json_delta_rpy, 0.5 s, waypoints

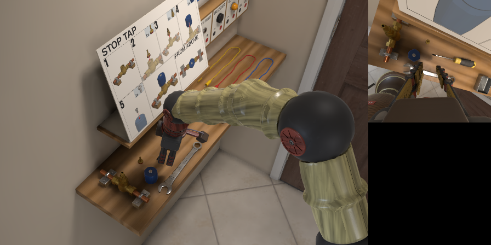R 502 -298 95, 20 -17 -97, 17 -96 21, 38. Camera 206 371 1040, 23 -63 -74, -93 -37 3

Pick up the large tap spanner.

{"arm": {"position": {"x": -28.0, "y": -42.8, "z": -23.1}, "rotation": {"roll": 5.3, "pitch": 11.2, "yaw": 48.7}, "grip": 0.26}}
